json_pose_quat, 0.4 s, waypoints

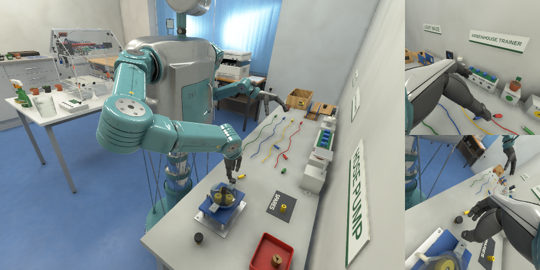R 375 -118 101, 9 0 -100, -7 100 0, 38, tips 14 20 125, 24 73 126, 7 73 125. L 396 343 202, 66 -40 -63, -59 -80 -11, 96, tips 15 12 123, 21 -106 124, 4 -106 125. Base. Camera 572 -658 575, -46 74 -49, 83 55 4
{"right": {"position": [0.375, -0.118, 0.101], "rotation": [0.043, -0.037, 0.998, 0.000], "gripper": 0.038, "thumb": [0.014, 0.020, 0.125], "index": [0.024, 0.073, 0.126], "middle": [0.007, 0.073, 0.125]}, "left": {"position": [0.396, 0.343, 0.202], "rotation": [0.086, 0.850, -0.304, 0.422], "gripper": 0.096, "thumb": [0.015, 0.012, 0.123], "index": [0.021, -0.106, 0.124], "middle": [0.004, -0.106, 0.125]}, "base": [0.000, 0.000, 0.000]}

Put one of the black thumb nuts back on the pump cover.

{"right": {"position": [0.369, -0.084, 0.055], "rotation": [0.000, -0.042, 0.999, -0.001], "thumb": [0.015, 0.020, 0.125]}, "left": {"rotation": [0.086, 0.850, -0.305, 0.422]}}
